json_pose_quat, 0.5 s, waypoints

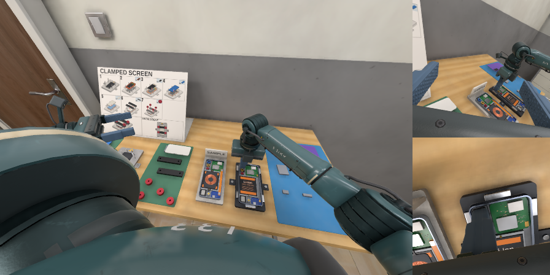R 473 114 30, 2 1 -100, 41 -91 0, 0. L 256 430 250, 87 -49 -7, -48 -86 17, 110. Base. Camera 96 45 514, 61 40 -68, 55 -84 0
{"right": {"position": [0.473, 0.114, 0.030], "rotation": [0.003, -0.978, -0.207, -0.010], "gripper": 0.000}, "left": {"position": [0.256, 0.430, 0.250], "rotation": [0.228, 0.720, -0.127, 0.643], "gripper": 0.110}, "base": [0.000, 0.000, 0.000]}

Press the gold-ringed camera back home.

{"right": {"position": [0.475, 0.110, 0.041], "rotation": [0.001, -0.979, -0.206, -0.002], "gripper": 0.022}, "left": {"position": [0.258, 0.431, 0.250], "rotation": [0.229, 0.720, -0.126, 0.643]}}
